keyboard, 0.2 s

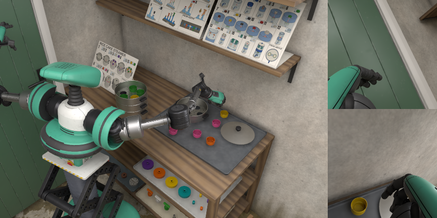R 321 1087 1414, 11 92 38, 99 -10 -5, 41, tips 15 9 125, 15 85 125, 7 44 74, -10 40 66, -21 39 59. L -770 670 1413, 9 62 78, 20 75 -63, 96, tips 15 12 123, 21 -106 124, 4 -106 125, -13 -107 122, -28 -104 102. Base. Camera 2052, 0 63 78, 100 0 0

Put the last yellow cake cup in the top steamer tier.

R> d18 f2 s3 i1 e7
